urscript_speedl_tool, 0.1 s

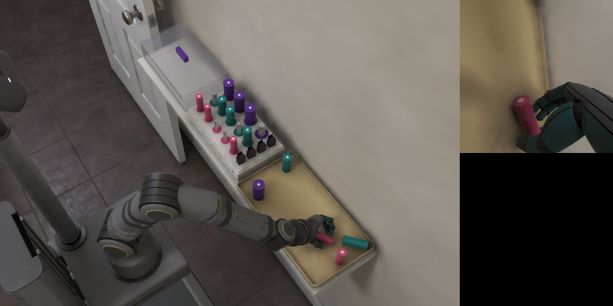R 194 1330 596, 46 86 -19, 50 -7 87, 35, tips 12 17 104, 18 65 105, 3 63 105. Base. Camera 1347, -4 83 55, 100 4 0

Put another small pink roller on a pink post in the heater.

speedl(in_tool([-0.002, 0.006, 0.000, 0.00, 0.00, 0.00]), a=5)
rq_move(138)
set_thumb([0.000, 0.000, 0.000])
set_index([0.000, 0.000, 0.000])
set_middle([0.000, 0.000, 0.000])
set_base([0.000, 0.000, 0.00])
